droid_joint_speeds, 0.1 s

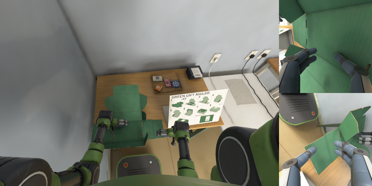R joints 14 -22 94 -1 -72 -92, 299 -188 53, 13 62 -78, 16 76 63, 46, tips 0 -32 146, 12 31 147, -12 31 147. L joints -8 -3 75 -1 -72 -82, 404 87 37, 0 -63 -77, 0 77 -63, 45, tips 0 31 145, 12 -31 147, -12 -31 147. Torso joints 833. Base. Camera 96 -6 1023, 51 -5 -86, -10 -99 0

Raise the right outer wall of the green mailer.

[0.06, 0.17, -0.57, 0.03, 0.42, -0.22, 0.64, 0.000, 0.000, 0.000, 0.000, 0.000, 0.000, 0.000, 0.000, 0.000, 0.00, 0.00, 0.00, 0.00, 0.00, 0.00, 0.56, 0.000, 0.000, 0.000, 0.000, 0.000, 0.000, 0.000, 0.000, 0.000, 0.000, 0.000, 0.000, 0.00]
